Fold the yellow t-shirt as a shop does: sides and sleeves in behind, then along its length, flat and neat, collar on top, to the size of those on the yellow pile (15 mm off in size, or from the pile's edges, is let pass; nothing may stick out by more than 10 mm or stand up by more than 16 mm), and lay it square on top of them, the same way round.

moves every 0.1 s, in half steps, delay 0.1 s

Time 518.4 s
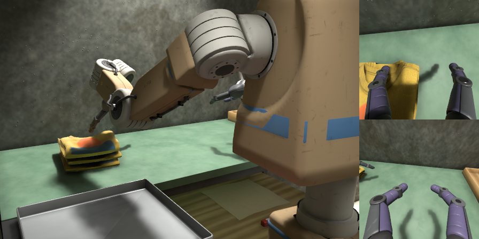C515 R536557528447544573581500559050t500467646i500533646e631545503 L442579520477584550590499544126t500574646i500426647e472545434

L512500499498500504500
Le507504502
hold
hold
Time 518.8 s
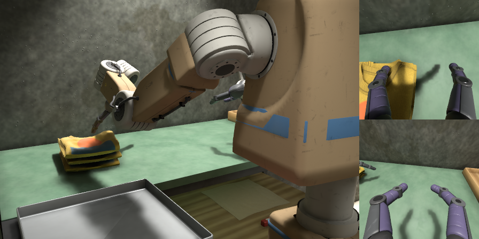C515 R536557528447544573581500559050t500467646i500533646e631545503 L444580520475584549590500544126t500574646i500426647e474546434

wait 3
L503498498
L505502496
L504502495
L502500496
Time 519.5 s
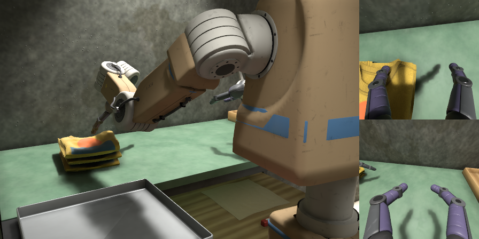C515 R536557528447544573581500559050t500467646i500533646e631545503 L444581520475584549590501544126t500574646i500426647e474547434

L503500498
L503502498
L503502498
L503500498
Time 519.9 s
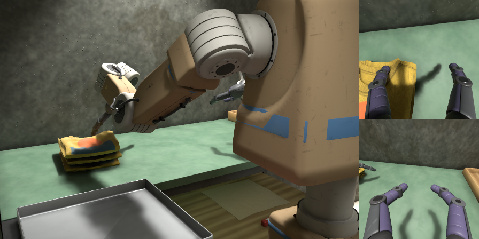C515 R536557528447544573581500559050t500467646i500533646e631545503 L444582520475584549590501544126t500574646i500426647e474547433

L503500498500502500500
L503502498
L504502495
L504502495
